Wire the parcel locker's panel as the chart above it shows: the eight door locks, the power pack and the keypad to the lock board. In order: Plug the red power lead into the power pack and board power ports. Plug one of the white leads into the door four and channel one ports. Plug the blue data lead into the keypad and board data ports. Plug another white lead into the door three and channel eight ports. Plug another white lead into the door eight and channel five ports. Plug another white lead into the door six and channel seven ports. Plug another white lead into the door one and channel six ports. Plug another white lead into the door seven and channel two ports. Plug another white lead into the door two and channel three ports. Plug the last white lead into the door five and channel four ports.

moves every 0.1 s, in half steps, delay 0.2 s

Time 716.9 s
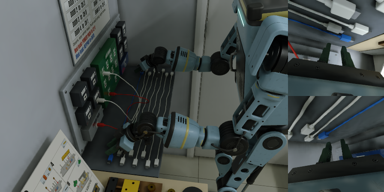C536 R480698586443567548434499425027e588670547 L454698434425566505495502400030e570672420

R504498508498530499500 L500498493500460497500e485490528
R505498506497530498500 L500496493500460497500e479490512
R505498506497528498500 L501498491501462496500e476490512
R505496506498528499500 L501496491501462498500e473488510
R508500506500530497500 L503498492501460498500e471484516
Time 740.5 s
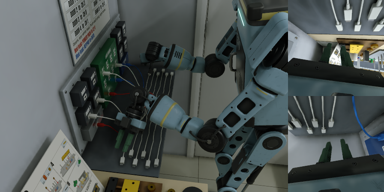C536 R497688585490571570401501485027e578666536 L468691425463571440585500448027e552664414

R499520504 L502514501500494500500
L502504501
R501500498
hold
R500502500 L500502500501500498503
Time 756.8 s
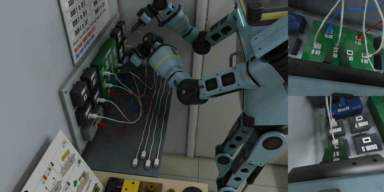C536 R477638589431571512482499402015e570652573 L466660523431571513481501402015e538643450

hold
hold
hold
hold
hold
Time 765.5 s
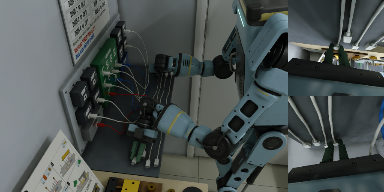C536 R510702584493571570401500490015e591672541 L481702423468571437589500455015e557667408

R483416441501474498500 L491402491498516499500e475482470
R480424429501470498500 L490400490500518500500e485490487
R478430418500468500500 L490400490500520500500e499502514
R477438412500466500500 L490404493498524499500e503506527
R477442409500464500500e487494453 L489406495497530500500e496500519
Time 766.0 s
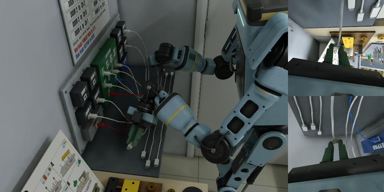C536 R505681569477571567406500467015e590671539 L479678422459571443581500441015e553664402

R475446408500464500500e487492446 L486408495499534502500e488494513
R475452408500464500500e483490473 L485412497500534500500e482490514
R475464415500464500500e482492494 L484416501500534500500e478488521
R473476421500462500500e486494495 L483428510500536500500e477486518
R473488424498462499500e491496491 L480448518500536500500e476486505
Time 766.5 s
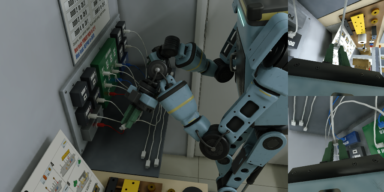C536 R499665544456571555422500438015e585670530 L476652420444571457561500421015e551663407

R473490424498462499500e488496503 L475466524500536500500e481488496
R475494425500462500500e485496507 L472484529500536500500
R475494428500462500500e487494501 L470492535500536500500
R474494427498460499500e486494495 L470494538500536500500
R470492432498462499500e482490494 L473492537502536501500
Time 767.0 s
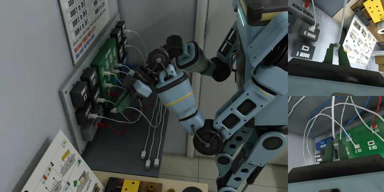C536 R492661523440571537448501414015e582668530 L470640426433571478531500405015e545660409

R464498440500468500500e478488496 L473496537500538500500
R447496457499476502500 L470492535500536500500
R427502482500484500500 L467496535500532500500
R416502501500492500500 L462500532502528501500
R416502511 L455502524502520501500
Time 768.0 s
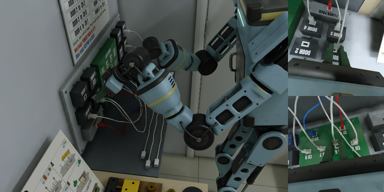C536 R463660508432572514481500402015e564657528 L451638442431571513481500402015e537653409

R500500500
L500500500
hold
R500500500500498500500
hold
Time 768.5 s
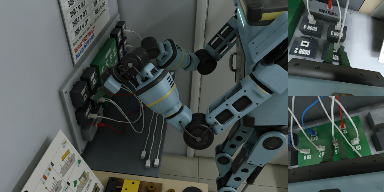C536 R462660508431571514481500402015e563656528 L450638442431571513481500402015e537653409

hold
hold
hold
hold
hold
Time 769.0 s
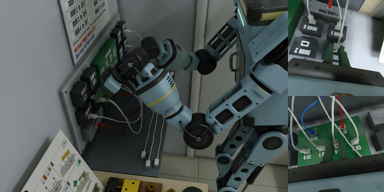C536 R462660508431571513482500402015e563656528 L450638442431571513481500402015e537653409

hold
hold
hold
hold
R489500502 L488502503
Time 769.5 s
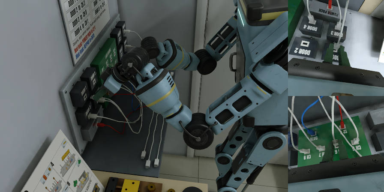C536 R462660508431571513482500402015e563656528 L450638442431571513481500402015e537653409

R479502502500502500500 L475504507
R479502502 L475502507
R482500502 L480500503
R483498503 L483500503
R480500503 L482502504
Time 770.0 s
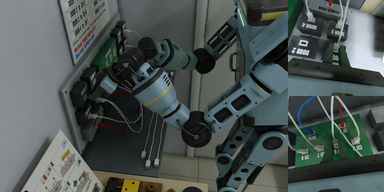C536 R458661509431572514481500402015e561654528 L447639443431571513481500402015e535651410

R474500506 L478502504
R468502507 L474502506
R471502506 L475502504
hold
hold
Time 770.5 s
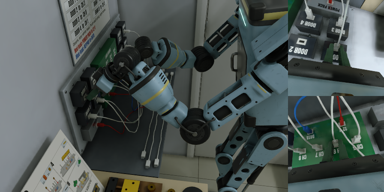C536 R456661509433573513481500402015e558651528 L444638443432572513482500402015e533649411

hold
R488502503 L490502503
R494502501499500504512 L496502502500500503512
R496502502
hold
L501502498
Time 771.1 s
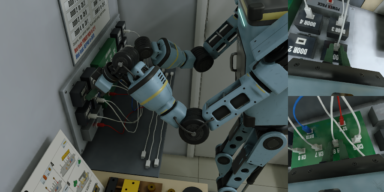C536 R455660509432572513481500402023e559652528 L443638443432572513481500402015e533649411

R504496498 L504498498
R510494497 L510496497
R520492497 L517494497
R542488493 L530490492500498500500
R561484490 L543486489500494500500
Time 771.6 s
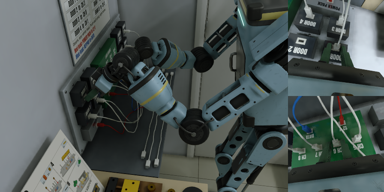C536 R456660509432572513481500402027e559653528 L443638444431571513481500402027e534650411

R576488490500502500500 L556492484500486500500
R582494500500506500500e545534506 L561498480500478500500
R575498519500514500500 L564506480500474500500
R563502543500522500500 L562514478500470500500
R550506563500530500500 L557528479500468500500
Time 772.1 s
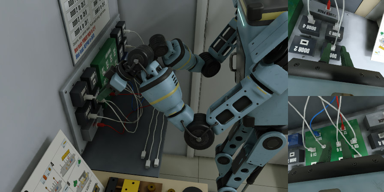C536 R473657507431571514479500402027e569660528 L456636440430571506491500400027e539654409

R542508579500534500500 L551538485500468500500
R537508586500536500500 L544550490498468499500
R537510586501538498500 L539560494498470499500
R540516588503538500500e522512524 L535564496500470500500
R543522588502536501500e529516528 L536564494500468500500
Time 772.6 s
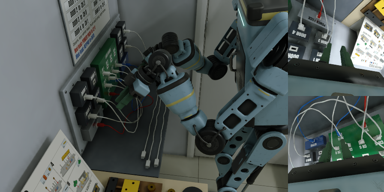C536 R487659525437571532454499411027e578666531 L471645435431571486520500402027e549663411

R546530587500534500500e536516526 L538564495500468500500
R546536587500532500500e539516525 L537564497500470500500
R547538588500532500500 L535562496500470500500e555520533
R549542589500532500500 L535564496498470499500e566520555
R549540589500532500500 L532562496498470499500e560514558
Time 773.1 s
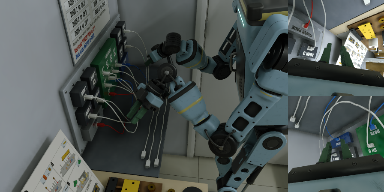C536 R498665548451571551428500431027e587670538 L481662434438571467548501412027e563670413

R547542588501532498500 L525562496500470500500e542508540
R542542585501532498500 L514558498500470500500e522502528
R538546581500532500500 L507554497500470500500e506498522
R532554575500532500500 L506556499500470500500e495496514
R523560571501534498500 L503556500500470500500e489496512
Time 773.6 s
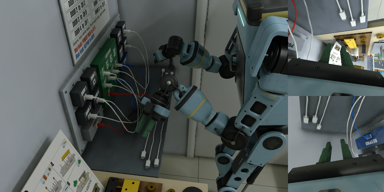C536 R511677573469571563410500456027e597673544 L488679433450571450571500429027e576673425

R516560563501534498500 L502550501502470501500e482494512
R512556555500532500500 L502546501503474500500e482494512
R508542540500524500500 L500534500500482500500e485494507
R504528525500514500500 L501522498500488500500e487496501
R502512511500506500500 L501510498e491498499
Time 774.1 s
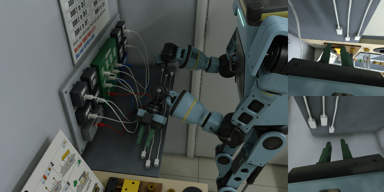C536 R518692591491571570401501486027e598673546 L489693433466571439588500452027e573672429

R502504504 L501506498501498498500
L500500500
L499500502500500500500
hold
L500502500
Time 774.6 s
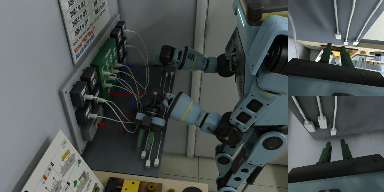C536 R518696595495571571400501493027e596673547 L489696432470571437590500457027e571671429

R501510498 L500510500
R501520498 L500520500
R498530499 L502530501
R498534499 L502534501
R501530498 L501530498
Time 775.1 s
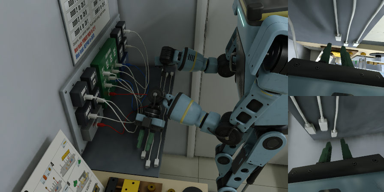C536 R519698595495571570400501493027e597673546 L489698432470571436590500457027e571671429

R500520500 L500520500
R500510500 L500510500
hold
hold
R500500500498500499473 L500500500500500500473
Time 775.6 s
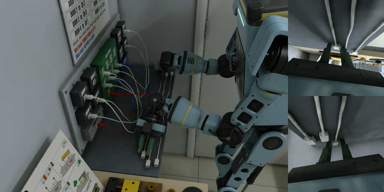C536 R518705595495571571400501493027e597673546 L489705432470571436590500457027e572671429

hold
hold
hold
R500498500 L500498500
R500492497500498503500 L499492502500502500500
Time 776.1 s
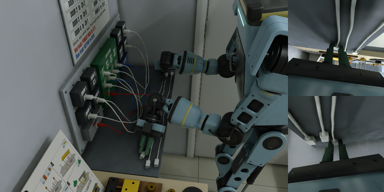C536 R518705595496571570400501493015e597673546 L489705432470571436590500457015e572671429

R496484495500494503500 L498484506500506500500
R494474491500488500500 L499470514500512500500
R492464487500480500500 L499458522500518500500
R492460484502472501500 L495450531499526502500
R490460483502466501500 L493448537497532500500e499502487
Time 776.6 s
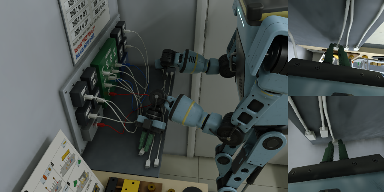C536 R517700593490571569401500486015e599673546 L489700435465571439587500451015e573671429

R488460482500462500500 L494446543498534499500
R486460478500462500500 L493444547500536500500
R487456473500462500500e519498531 L493440554500536500500
R487452471500462500500 L496436561500536500500
R486448465500462500500 L499432570500534500500
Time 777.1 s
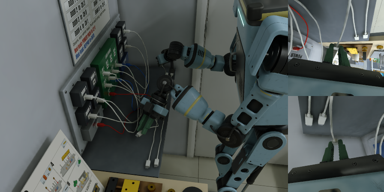C536 R514689587467571563411500454015e606674551 L488685446448571452568500426015e573672427

R484446461500462500500 L500430576500534500500
R484446461500462500500 L498428578500536500500e469482527
R485446459500462500500 L500428579500536500500e457478518
R485446459500462500500 L500428579501536498500e454476523
R486448458500462500500 L500430579501536498500e451472527
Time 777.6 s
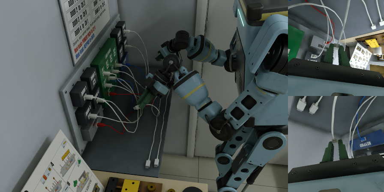C536 R510674578447571547433500425015e607673558 L487666466435570472539500408015e567669432

R486452458500462500500 L499434580500536500500e455470529
R482460457498464499500 L498440582500534500500e457466526
R476472458498464499500 L496458581501534498500e464470523
R469480461498466499500 L492470580503536500500e466472517
R453490473498474499500 L479482574503532500500e469474515
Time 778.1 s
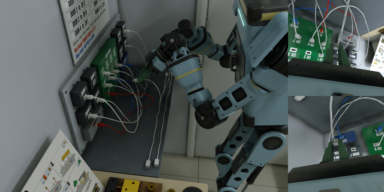C536 R506662566434571526464500407015e603670565 L487648488429571495507500400015e555661439

R432492488500482500500 L465486566502528501500
R414498502500490500500 L444494551500518500500
R405504513 L425502532500510500500
R407502517 L420502522
R419502513 L426502513
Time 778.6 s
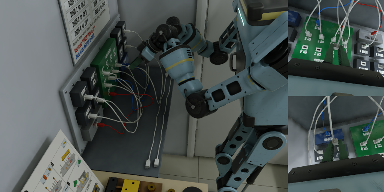C536 R488660562432572513481500402015e590666567 L477644505431571512483500401015e546653445

R444500509 L448500507
R468500507 L469500502
R488500503 L486500499
hold
hold
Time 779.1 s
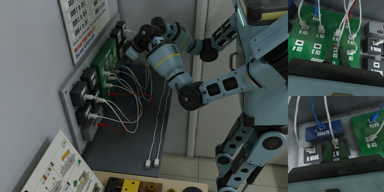C536 R472660565431572513481499402015e577660566 L463645508431571513482500402015e540646447

R500500500
hold
hold
R484500501 L490502503e489492495
R470502503 L479504505e479486492
R470502503 L478502504e479484492
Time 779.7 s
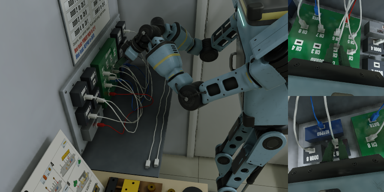C536 R472660565431572513481499402015e576660566 L463645508430571513482500402015e539645447

R479502505 L482502504e485486494
R482496504 L482496504
R480500503 L480502503
R475502504 L475502504
R472502505 L472502505
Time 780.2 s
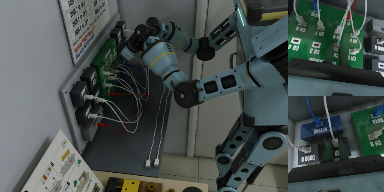C536 R466660566432572513481499402015e572657565 L458645509431571513482500402015e535641446

R475502504 L475502504
hold
hold
hold
hold
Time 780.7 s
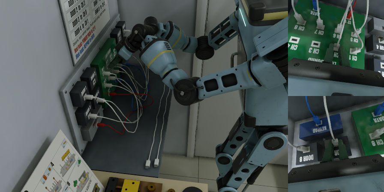C536 R465660566433573513481500402015e570656565 L457645510432572513482500402015e534640447

R489502502 L489502502
R494502501499500504512 L494502501502500504512
R496502499 L497502500
hold
hold
R504500501
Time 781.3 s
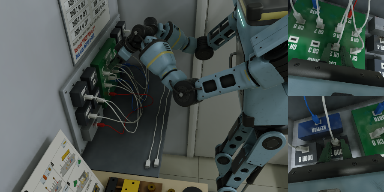C536 R464660566432572512481499402027e570657565 L456645510431571513482500402027e534640446

R508498499 L508496499
R516494499 L521492495
R533488499500504500500 L542488493
R550486499500508500500 L561484487
R564492504502514501500 L574488479500498500500
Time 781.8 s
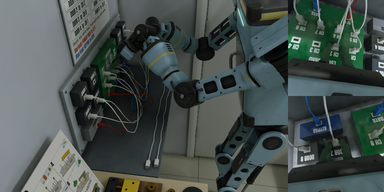C536 R467660566431572513481499402027e572657565 L459644509430571513482500402027e535642446

R571498511502520501500 L578494470499494502500
R574506517500526500500 L564500452498486506500e524538470
R574512517500530500500 L547504435500478510500e520536462
R569520517502532501500 L528510419499470512500e522536456
R562526517502532501500 L519516408499466512500e523534455
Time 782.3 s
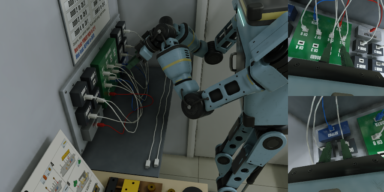C536 R485659568434571525464499407027e583664565 L478642500427568508489500401027e542651441

R556532515500530500500 L518526407500466507500e525532451
R553538516500530497500 L519540408499466504500e542540462
R550538516501532498500 L522550408500466503500e571548480
R548540515500532500500 L524560409501466498500e591550497
R550538516500530500500 L524560409500468497500e599542507
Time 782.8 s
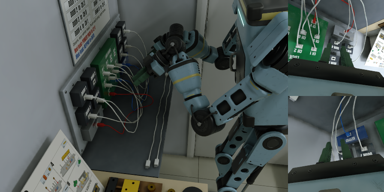C536 R501667573444571543438500421027e595670560 L484649476423563486519500402027e550661429

R551540515500530500500 L525562407500468497500e591534504
R549538513500532500500 L527560408500466497500e576526493
R548538515500532500500 L525562407500466497500
R541536515500530500500 L523560410501466498500
R532538513501530498500 L522562415502466497500
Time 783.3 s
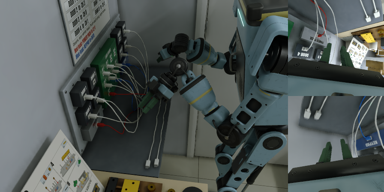C536 R515678577459571558418500443027e605674554 L490666451433565464548501412027e573672428

R521536512501530498500 L515560427502466497500
R511536513498530499500e486500482 L508560437502464497500
R505536514498532499500 L501560447504464495500
R503534512500530500500 L497558456505464496500
R503532510500528500500 L496556460505466496500e486498509
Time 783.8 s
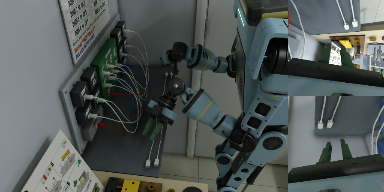C536 R522688580478571567405500468027e608675547 L494682430450568446574501432027e583674423

R503530510501526498500 L497550463504470498500e484496506
R503522507501520498500 L498538472502476497500e486496505
R502512504500514500500 L499524484501484498500
R503508502 L500512493
L500502497502498501500
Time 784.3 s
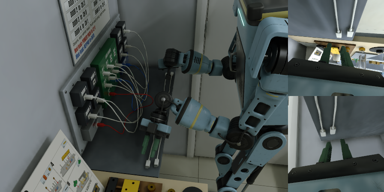C536 R522695583494571571400501491027e601674543 L493695421468571437589500455027e580674425

hold
hold
R498512499 L499510502
R498522499 L499522502e497502488
R500532497 L500532503e498502486
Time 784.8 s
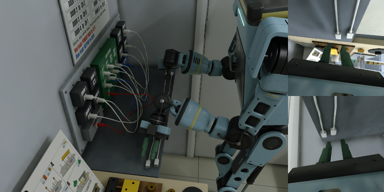C536 R523696583496571571400501493027e601674542 L493696420469571437590501457027e579673425

R500534497 L500534500
R501528498 L500528500
R500520500 L500520500
R502518501
R503518500
